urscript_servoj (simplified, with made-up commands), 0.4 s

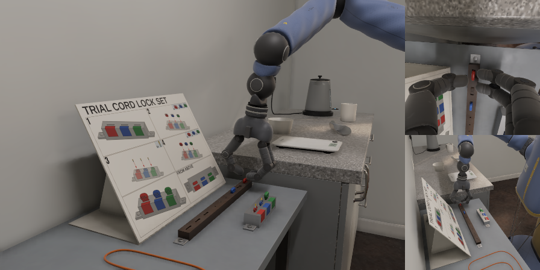R joints 119 18 -115 124 -61 7 -2, 608 26 37, 13 4 -99, -95 -28 -13, 14, tips 0 -19 159, 15 17 160, -15 17 160. Torso joints 517. Camera 47 806 334, 67 -72 -18, -73 -69 1
servoj([2.0837, 0.3123, -2.0076, 2.1717, -1.0714, 0.1203, -0.0359])
rq_move(232)
set_thumb([0.000, -0.019, 0.159])
set_index([0.015, 0.017, 0.160])
set_middle([-0.015, 0.017, 0.160])
set_torso([0.517])

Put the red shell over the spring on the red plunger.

servoj([2.0768, 0.3054, -2.0128, 2.1738, -1.0733, 0.1012, -0.0302])
set_thumb([0.000, -0.019, 0.158])
